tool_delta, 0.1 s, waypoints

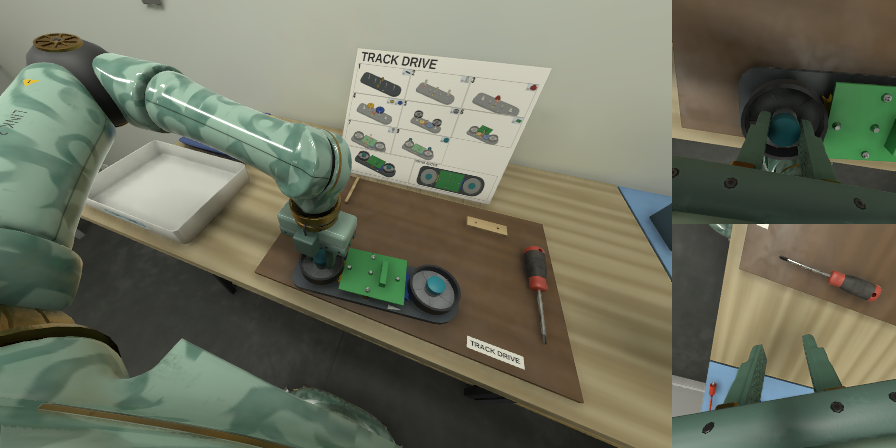R 436 234 81, 0 100 0, -18 0 98, 39. L -28 364 213, 0 100 0, 91 0 -41, 29. Base. Camera 424, 0 78 63, 100 0 0

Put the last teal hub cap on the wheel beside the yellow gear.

R500500500501500500501 L500500503500501500511 B500500500
